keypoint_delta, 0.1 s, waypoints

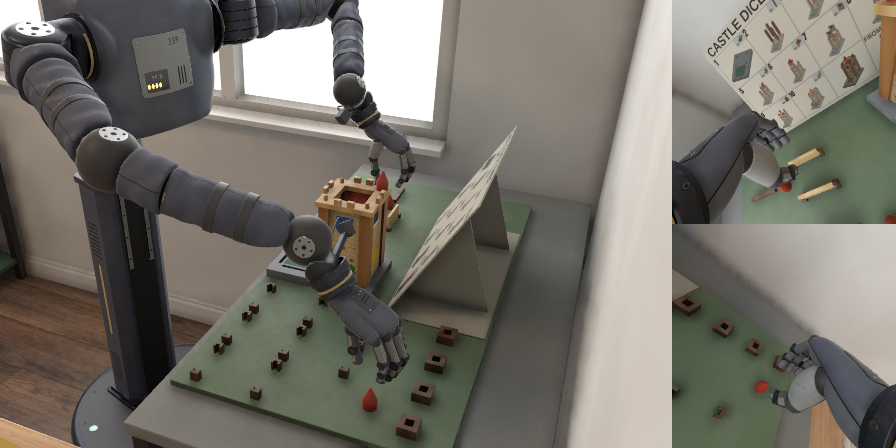R 68 680 806, 0 100 0, 91 0 -41, 34, tips 15 22 125, 21 71 125, 4 72 125, -12 72 122, -28 73 109. L 132 656 1412, 0 100 -1, -95 0 32, 34, tips 15 -23 125, 21 -72 125, 4 -72 125, -13 -72 122, -28 -74 109. Base. Camera 784, 1 48 88, 100 -2 0

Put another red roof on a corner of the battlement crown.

R499500500496499501505499499t500500500i501499500m500500500r500500500l500500500 L513554575509499511490500493t500500500i500501500m500501500r500500500l500500500
